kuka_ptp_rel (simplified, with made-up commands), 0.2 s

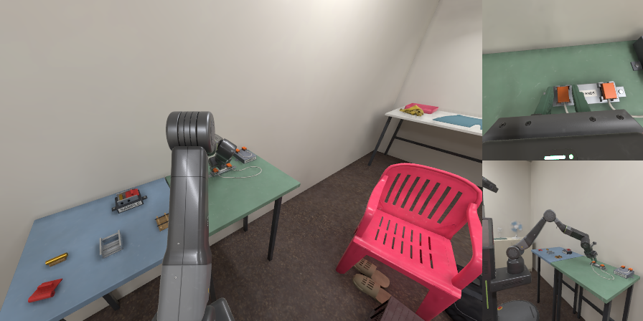R joints 29 49 62 34 40 -55, 699 -327 48, 64 6 -77, 9 -100 0, 34. Torso joints 346. Base. Camera -89 -46 591, 74 -42 -52, -49 -87 0

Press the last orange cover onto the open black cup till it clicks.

PTP_REL {A1 -0.04, A2 -2.59, A3 0.73, A4 -1.20, A5 1.61, A6 1.64}
GRIP(49.7)
